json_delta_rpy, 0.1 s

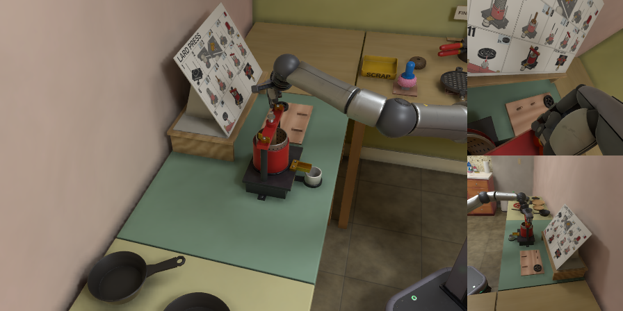R 442 -556 206, 0 0 -100, -30 -95 0, 0, tips 18 37 68, 15 38 104, 5 36 62, -8 34 55. Base. Camera 1021 376 943, -33 -69 -65, -88 46 -5

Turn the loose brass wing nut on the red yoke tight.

{"arm": {"position": {"x": -3.6, "y": -1.3, "z": -0.2}, "rotation": {"roll": 0.2, "pitch": 0.1, "yaw": 3.5}}}
